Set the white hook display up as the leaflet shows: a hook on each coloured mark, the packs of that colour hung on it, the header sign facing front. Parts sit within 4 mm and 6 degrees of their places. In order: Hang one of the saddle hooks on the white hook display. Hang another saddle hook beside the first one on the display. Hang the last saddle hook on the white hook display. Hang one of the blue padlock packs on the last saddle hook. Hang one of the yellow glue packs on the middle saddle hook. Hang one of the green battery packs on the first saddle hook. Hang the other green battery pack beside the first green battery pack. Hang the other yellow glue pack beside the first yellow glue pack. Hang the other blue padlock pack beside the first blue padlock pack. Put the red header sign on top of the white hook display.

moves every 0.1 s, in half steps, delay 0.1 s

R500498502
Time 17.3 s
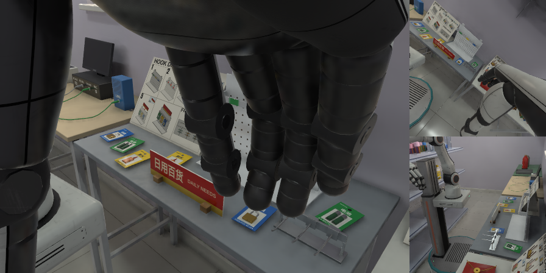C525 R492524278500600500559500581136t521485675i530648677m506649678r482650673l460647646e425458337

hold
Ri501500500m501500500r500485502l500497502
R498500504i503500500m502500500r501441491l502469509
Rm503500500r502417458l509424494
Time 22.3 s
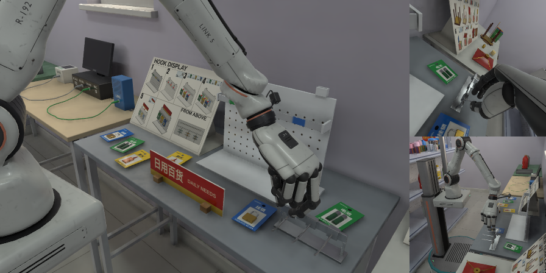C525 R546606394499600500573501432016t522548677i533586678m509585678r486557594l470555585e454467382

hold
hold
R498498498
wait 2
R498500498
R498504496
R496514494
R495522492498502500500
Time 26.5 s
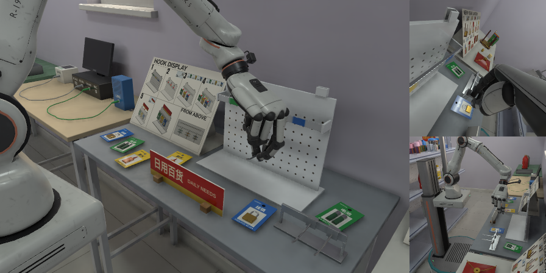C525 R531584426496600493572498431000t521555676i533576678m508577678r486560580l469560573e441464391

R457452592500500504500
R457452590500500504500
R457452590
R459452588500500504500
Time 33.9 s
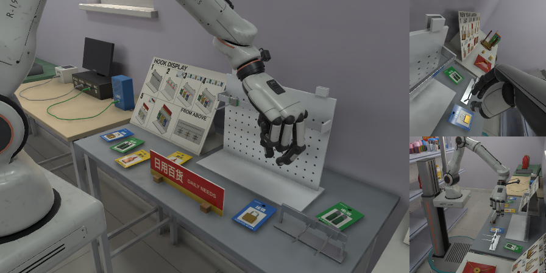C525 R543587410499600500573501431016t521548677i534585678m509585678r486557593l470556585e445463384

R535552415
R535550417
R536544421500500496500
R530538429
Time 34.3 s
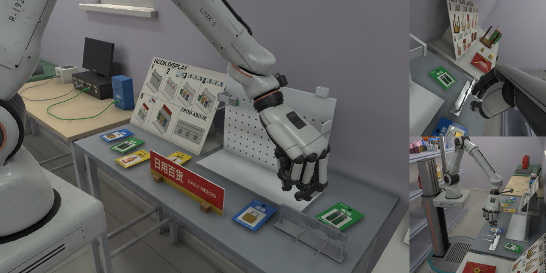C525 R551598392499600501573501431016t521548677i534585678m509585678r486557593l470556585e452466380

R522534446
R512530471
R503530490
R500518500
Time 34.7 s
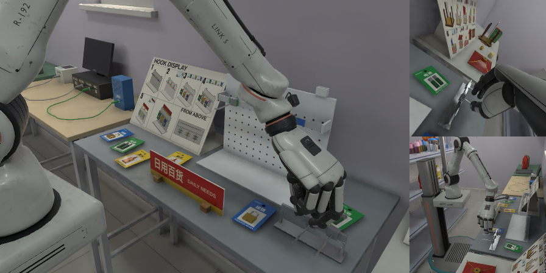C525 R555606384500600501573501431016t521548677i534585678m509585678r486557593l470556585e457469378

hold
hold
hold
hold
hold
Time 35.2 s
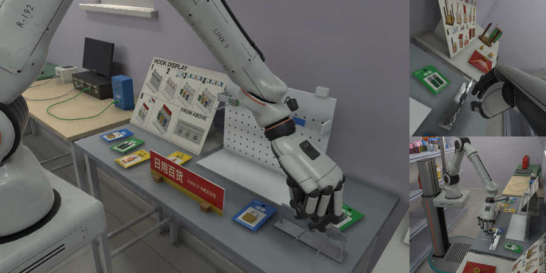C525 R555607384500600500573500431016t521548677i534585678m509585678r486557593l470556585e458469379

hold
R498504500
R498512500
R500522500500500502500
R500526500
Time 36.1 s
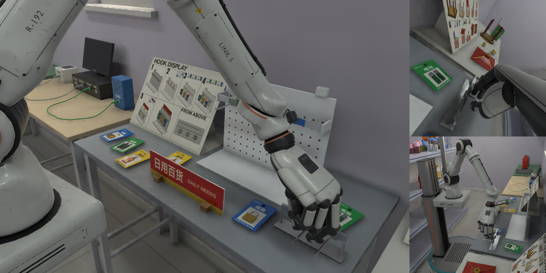C525 R555615384499600500573501431016t521548677i534585678m509585678r486557593l470556585e463473380

hold
Rt500503500i500496500m500497500
Rt500505500i500494500m500495500
Rt500505500i500494500m500495500
Rt500505500i500494500m500495500
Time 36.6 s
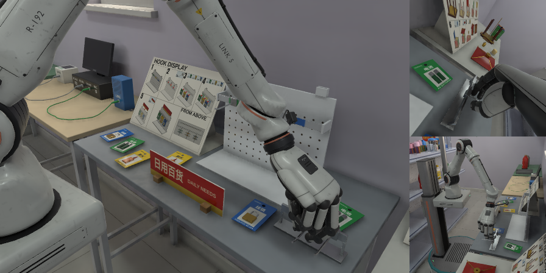C525 R555615384499600500573501431008t521552677i534580679m509581678r486557593l470556585e463473380

Rt500505500i500494500m500495500
Rt500505500i500495499m500495500
Rt500502499i499497499m500499499
Rt501506497i499495498m500498498r500500499l500500499
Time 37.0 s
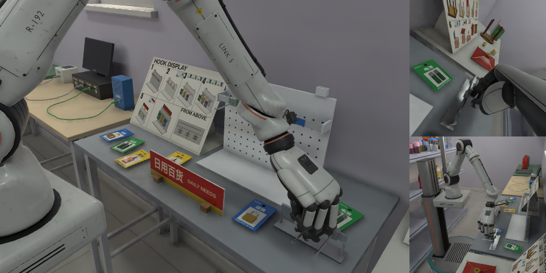C525 R555615384499600500573501431001t521554678i534576679m509577679r486557593l470556585e463473380

Rt501511496i498494497m500496497r500500496l500500496
Rt501512496i498493497l501500496
Rr500500496l501501496
Ri499494498r500500496l501501496
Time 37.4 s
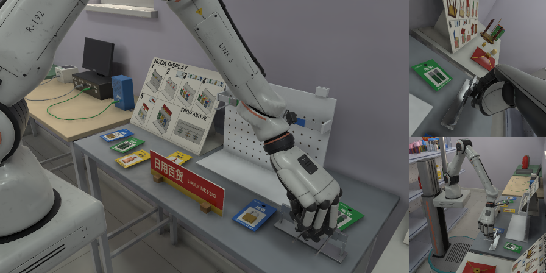C525 R555615384499600500573501431000t521555676i534576678m509577677r486557589l470556581e463473380

Rr500501496
Rr500501496l500501497
Rr499501496l500501497
R498496500
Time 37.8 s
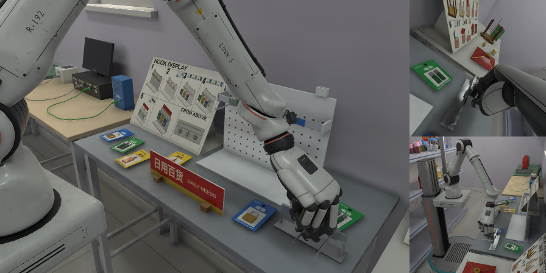C525 R555615384499600500573501431000t521555676i534576678m509577677r486557584l470557576e463473380

R498480500r499501497l500501497
R498462498
R498452498
R498452500t502511497r500502499l500501499
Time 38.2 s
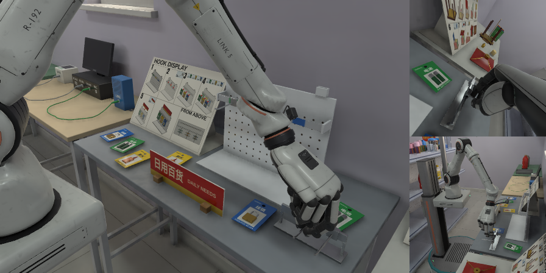C525 R555609384500600500573501431000t521556676i534576678m509577677r486558581l469559573e459470379

R495456510
R488456525
R480450552498500502500r500502499
R472446573496500502500
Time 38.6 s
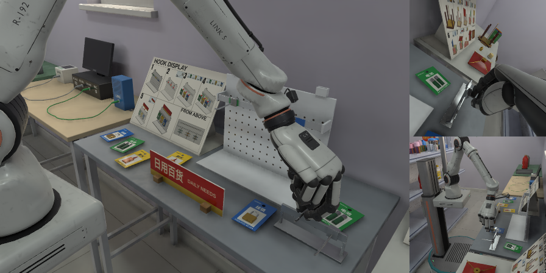C525 R553600388499600500573500431000t521556676i534576678m509577677r486560580l469560572e453466379

R467444587494500504500
R467444589493500509500
R467444591495500508500
R467446591497498506500
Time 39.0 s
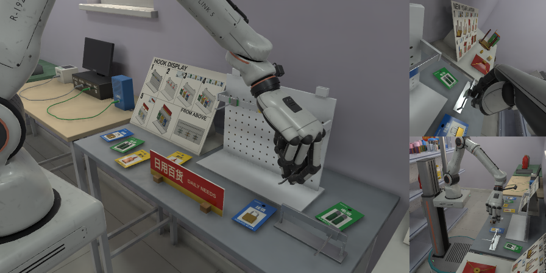C525 R547587407496600495572499431000t521556676i534576678m509577677r486561579l469560572e447465385

R465446591497498506500
R465446591
R466444593500500504500
R467444589
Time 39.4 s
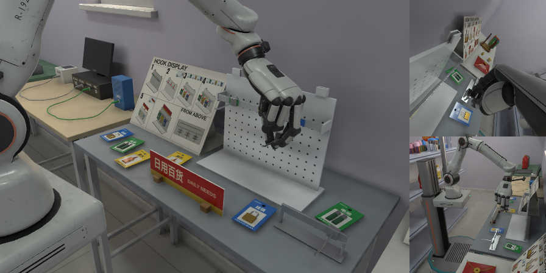C525 R539575427494600493573499431000t521556676i534576678m509577677r486561579l469560572e444465391

R469448587500500502500
R471452583
R476462568500500504500
R486474553
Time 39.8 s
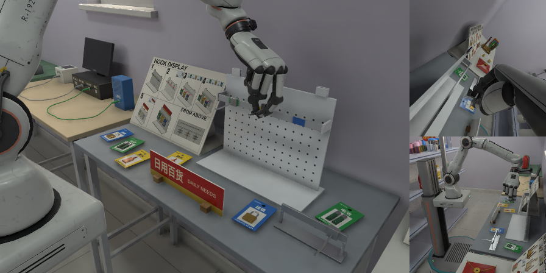C525 R533564446493599492573499431000t521556676i534576678m509577677r486561579l469560572e443468398

R501494536
R512508521
R511510507
hold
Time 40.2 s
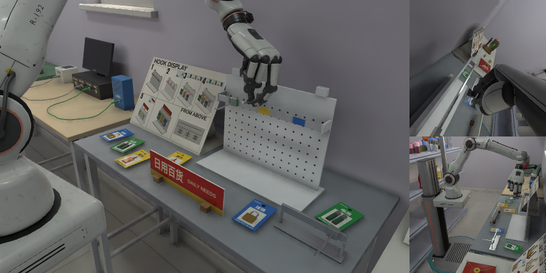C525 R533564453492599492573500431000t521556676i534576678m509577677r486561579l469560572e445471402

hold
hold
hold
hold
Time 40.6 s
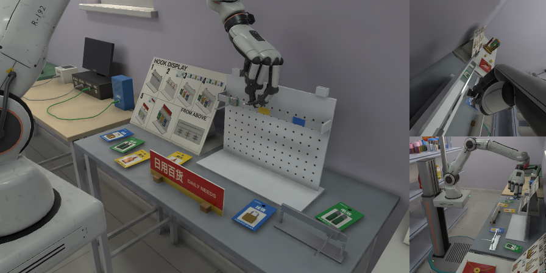C525 R533564454492599492573501431000t521556676i534576678m509577677r486561579l469560572e445471402

hold
R510502503498504500500
R519506506496508502500
R514510505496508504500
R504508502
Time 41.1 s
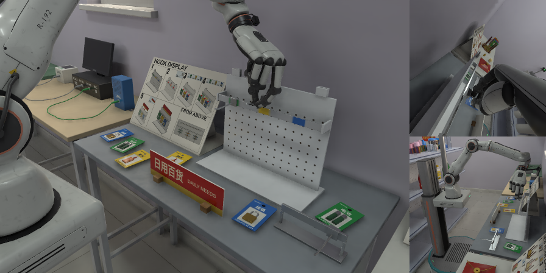C525 R536565455490599490569500428000t521556676i534576678m509577677r486561579l469560572e449475406

R500504500
R498504498
R498506498
R498504498
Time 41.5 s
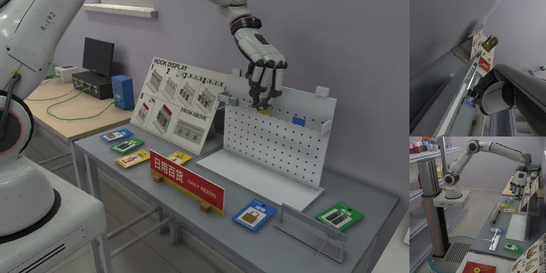C525 R536567455490599490569500428000t521556676i534576678m509577677r486561579l469560572e449476406

R500504498
R500504498
R500504498
R498502498
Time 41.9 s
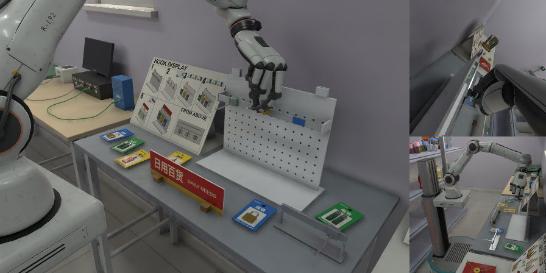C525 R536568455490599490569500428000t521556676i534576678m509577677r486561579l469560572e450476406

R498500498
hold
hold
R498504498502500498500
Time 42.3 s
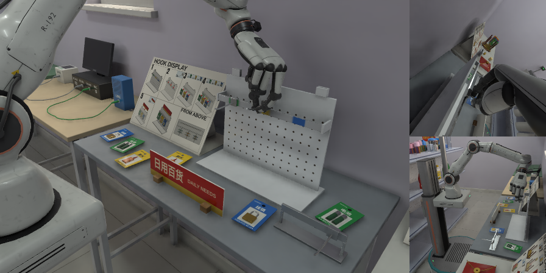C525 R536568455490599490569500428000t521556676i534576678m509577677r486561579l469560572e450476406

R498508498504500496500
R498510498506500496500
R498510498506500496500
R500508496504500496500
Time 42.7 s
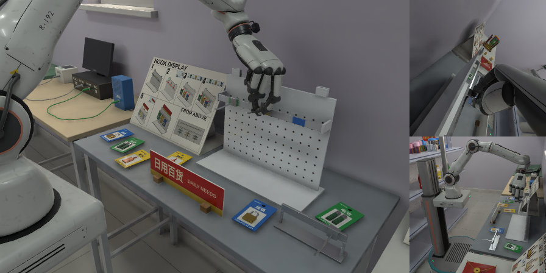C525 R536571455493600494569500428000t521556676i534575678m509578678r486561579l469560572e448475405

R500506498504500496500
R498506498
R498504498502500498500t502508498i499496499
Rt501503499i500499499m500499499
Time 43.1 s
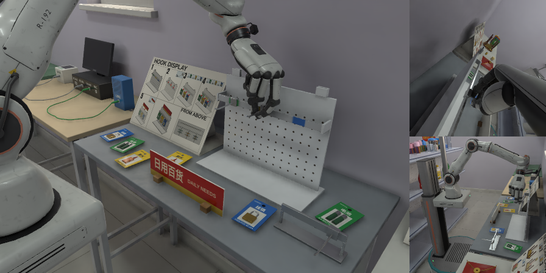C525 R536573455495600496569500428000t521556676i534576678m509577678r486561579l469560572e448474404

Rt500499500i500501500m500501500
Rt500499500i500501500m500501500
Rt500498500i500502500m500502500
Rt500498500i500502500m500502500
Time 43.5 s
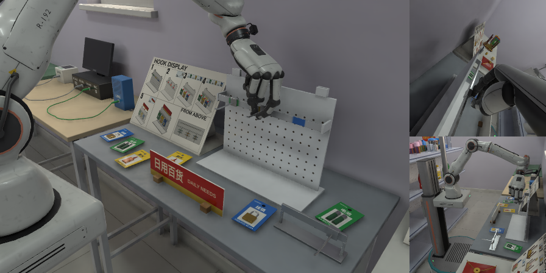C525 R536573455495600496569500428003t521554677i534577678m509579678r486561579l469560572e448474404

Rt500495500i500507500m500506500r500499502l500499502
Ri500507500m500505500l500500504
Rt501496500r500497508l500498505
Ri499502500r500498505l501497508
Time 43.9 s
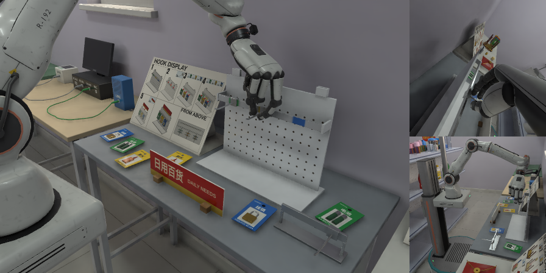C525 R536573455495600496569500428015t521549677i534585678m509585678r486559583l468559576e448474404

Rr500496506
Rr500498505l501500502
Rl501500502
Rr500500503
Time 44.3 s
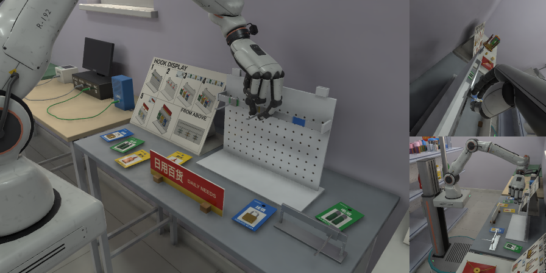C525 R536573455495600496569500428016t521548677i533585678m509585678r486556591l469557582e448474404

Rr500501502
R500494498r500501502l500499502
R500472498
R500450494
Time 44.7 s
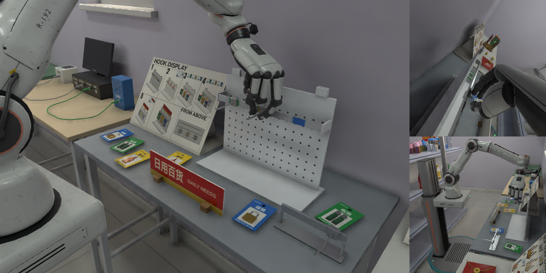C525 R536570455495600496569500428016t521548677i533585678m509585678r486557593l469555585e447473404

R507448467502498500500l501500500
R519460438
R527480415502498498500
R530498405
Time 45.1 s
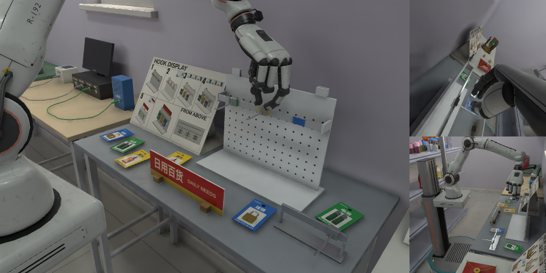C525 R540562443496600497570501429016t521548677i533585678m509585678r486557593l470555585e444467395

R532522405502498498500
R533538409
R529550415500500498500
R527556419500500496500
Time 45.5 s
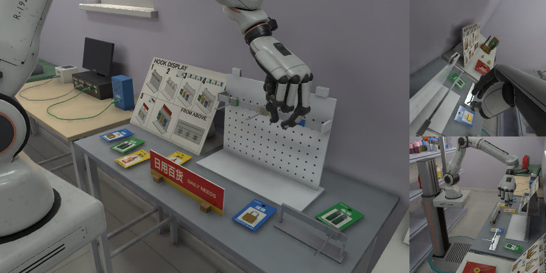C525 R547570424496600498571501430016t521548677i533585678m509585678r486557593l470555585e445465387

R525560420500498496500
R526560422502498496500
R528560421
R527560417
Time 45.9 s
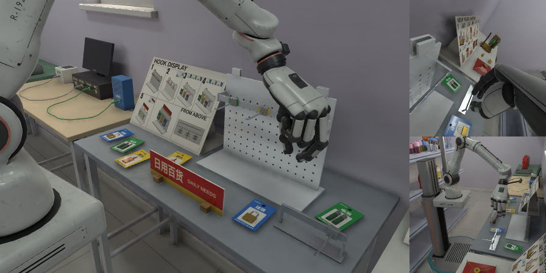C525 R553584406498600500572501431016t521548677i533585678m509585678r486557593l470555585e449465383

R527556417500500496500
R527556415
R527552417
R527548419500498496500
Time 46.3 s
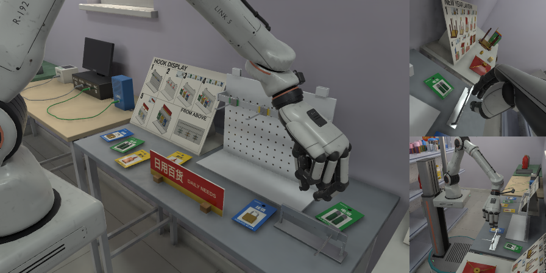C525 R560596388498600500572501431016t522548677i533585678m509585678r486557593l470555585e456468379

R522540430
R515534445
R509530469
R503530490
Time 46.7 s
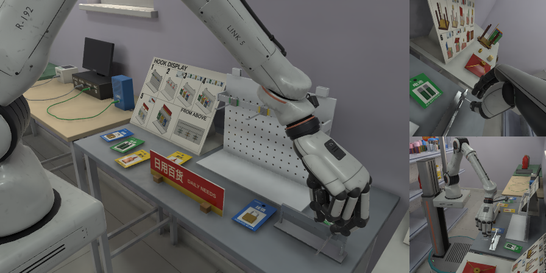C525 R564604376499600501573501432016t521548677i533585678m509585678r486557593l470555585e461471375

R500518500
R498504500500500498500
hold
hold
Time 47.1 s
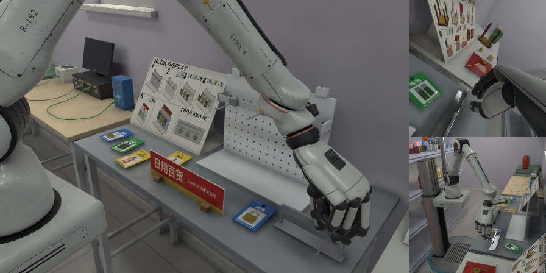C525 R564607376500600501573501432016t521548677i533585678m509585678r486557593l470555585e463472375

hold
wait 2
R498504500
R498510500
R500520498498502500500
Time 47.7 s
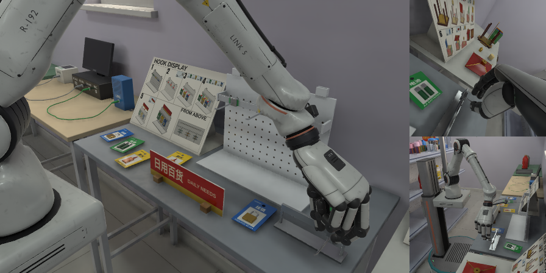C525 R564608376500600500573500432016t521548677i533585678m509585678r486557593l470555585e463472376

R500526498
R498528500
R498522500
R498514498500500500500
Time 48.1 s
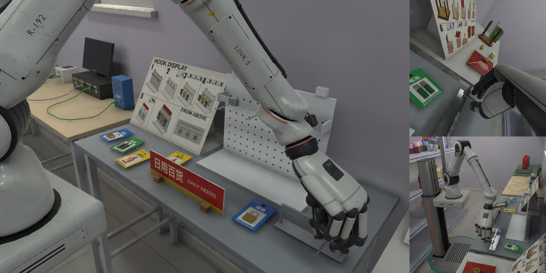C525 R564614376499600500572500431016t521548677i533585678m509585678r486557593l470555585e467475377

hold
hold
Rt500503500i500497500m500498500
Rt500505500i500495500m500495500
Rt500505500i500494500
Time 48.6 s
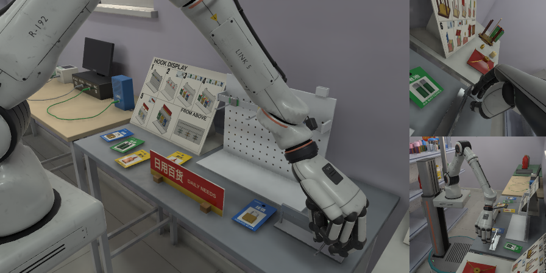C525 R564615375499600499572500431013t522549677i533584678m509584678r486557593l470555585e467476377

Rt500505500i500494500m500495500
Rt500505500i500494500m500495500
Rt500505500i500494500m500495500
R498498500t500501500i500498500m500499500
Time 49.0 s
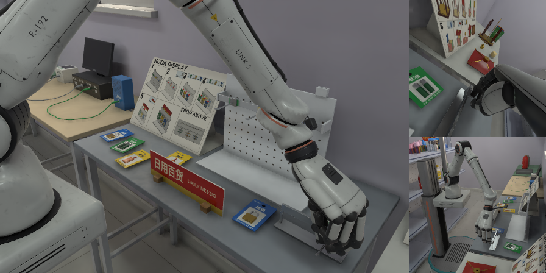C525 R564615376499600499572500431002t522554677i534577679m509578678r486557593l470555585e467476377

Rt500505498i499497498m500499499r500500499l500500499
Rt501510496i499495497m499497497r500500496l500500497
Rt501513495i499494497m499495497l501500496
Rt501511496r500500496l501501496
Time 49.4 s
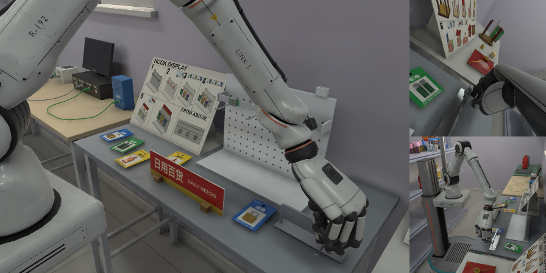C525 R564615376499600499572500431000t522555676i534576678m509577677r486557591l470555582e467476377

R498494500r500500496l501501496
R498480500r500500496l501501496
R498464500r499501496l500501497
R498456500r499501496l500501497
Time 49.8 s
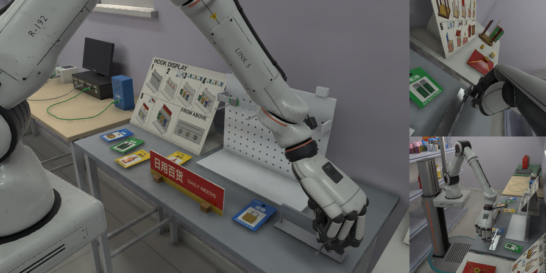C525 R564612376499600499573500431000t521556676i534576678m509577677r487557586l470557577e465474376

R498456500
R496458504r500501497l500501497
R495456512
R489452535498500502500
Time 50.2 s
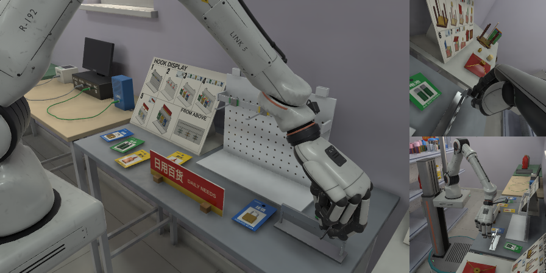C525 R564603376500600499572500431000t521556676i534576678m509577677r486558581l469558574e460470375

R485448557r500502499l500501499
R482444574496500504500
R481440580493500509500
R481440584493500509500i498494498r499502499
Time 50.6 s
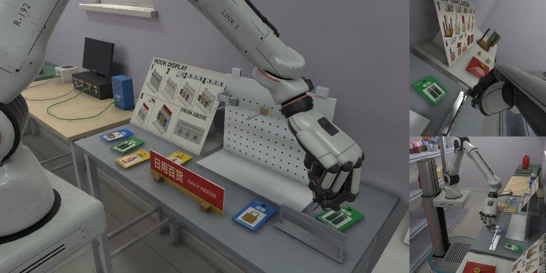C525 R561591389498600497572500431000t521556676i534575678m509577677r486560580l469559573e455468380

R479442582497500506500
R479442584498498504500
R479442582498498504500
R479442584498500504500
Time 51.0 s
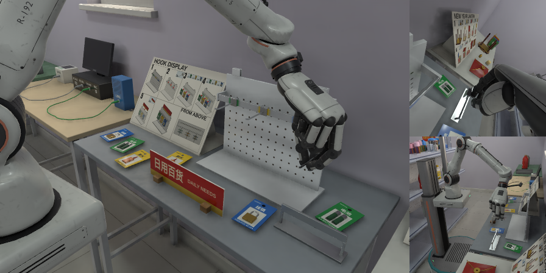C525 R556579407494600493573499431000t521556676i533576678m509577677r486561580l469559572e452467386

R481444582
R482448578
R484450572500500502500
R489462557
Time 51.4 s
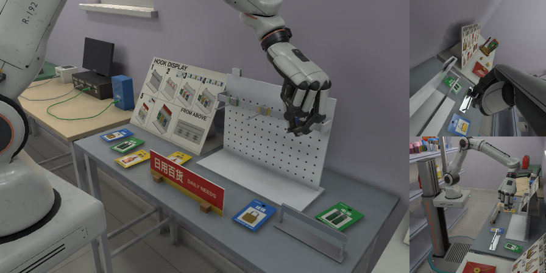C525 R553567425493599492572499431000t521556676i533576678m509577677r486561580l469559572e450469392

R496478545
R504496530
R510508519
R507510507
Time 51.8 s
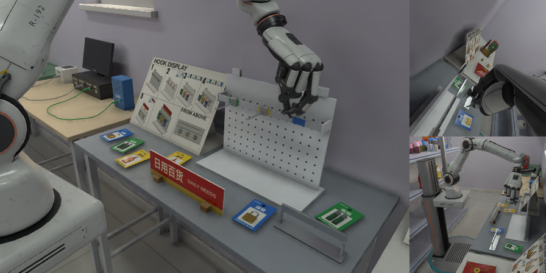C525 R552563434492599492572500431000t521556676i533576678m509577677r486561580l469559572e452472396

hold
hold
hold
hold
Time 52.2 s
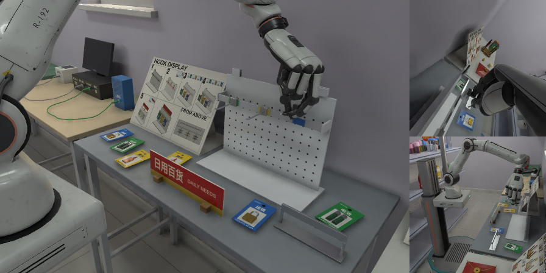C525 R553564435492599492572500431000t521556676i533576678m509577677r486561580l469559572e453472396

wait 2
R508502501500506500500
R514506505500510500500
R512510505
R504506502500502500500
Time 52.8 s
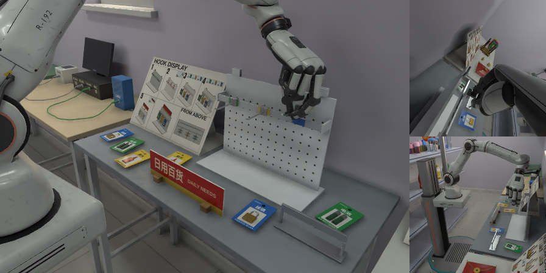C525 R555566436492599492569500428000t521556676i533576678m509577677r486561580l469559572e456475398

R500504500
R498504500
R498504498
R498504498
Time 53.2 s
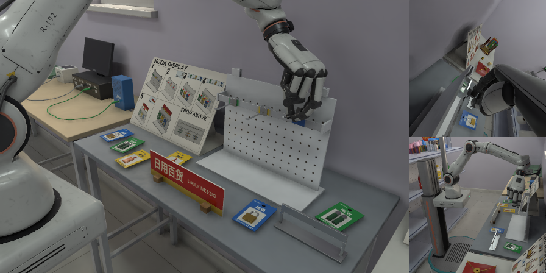C525 R556567436492599492569500427000t521556676i533576678m509577677r486561580l469559572e456476399

R498504498
R498504498
R498504498
hold
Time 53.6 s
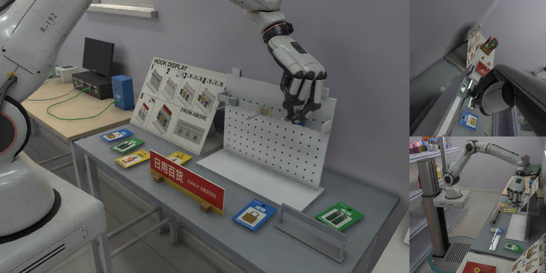C525 R556568436492599492569500428000t521556676i533576678m509577677r486561580l469559572e456476399

R498500498
hold
hold
R498504498
R498508498502500498500
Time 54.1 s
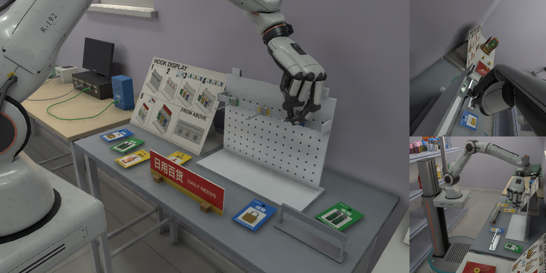C525 R556569436492599492569500428000t521556676i533576678m509577677r486561580l469559572e456476399

R498512498504500496500
R498510498504500496500
R498508498504500498500
R498506498504500498500
